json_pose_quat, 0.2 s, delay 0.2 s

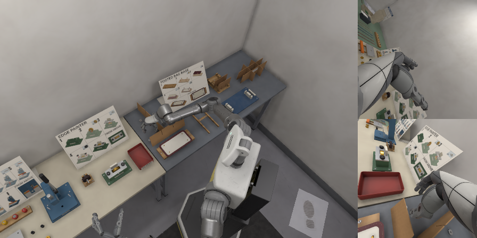R 653 -200 133, -6 16 -99, 93 37 0, 53, tips 13 16 134, 25 86 135, 7 85 135, -11 43 72. L 508 452 488, 57 -81 17, -82 -57 2, 104, tips 9 10 133, 25 -112 135, 7 -113 135, -11 -113 131. Base. Camera 146 596 1735, 19 -51 -84, -91 -41 4
{"right": {"position": [0.653, -0.200, 0.133], "rotation": [0.071, -0.560, -0.824, -0.048], "gripper": 0.053, "thumb": [0.013, 0.016, 0.134], "index": [0.025, 0.086, 0.135], "middle": [0.007, 0.085, 0.135], "ring": [-0.011, 0.043, 0.072]}, "left": {"position": [0.508, 0.452, 0.488], "rotation": [0.361, 0.573, -0.290, 0.676], "gripper": 0.104, "thumb": [0.009, 0.010, 0.133], "index": [0.025, -0.112, 0.135], "middle": [0.007, -0.113, 0.135], "ring": [-0.011, -0.113, 0.131]}, "base": [0.000, 0.000, 0.000]}

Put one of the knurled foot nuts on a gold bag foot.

{"right": {"position": [0.673, -0.200, 0.097], "rotation": [0.109, -0.365, -0.924, -0.045], "gripper": 0.034, "thumb": [0.014, 0.025, 0.134], "index": [0.025, 0.074, 0.135], "middle": [0.007, 0.074, 0.135], "ring": [-0.010, 0.043, 0.072]}, "left": {"rotation": [0.361, 0.573, -0.291, 0.676]}}
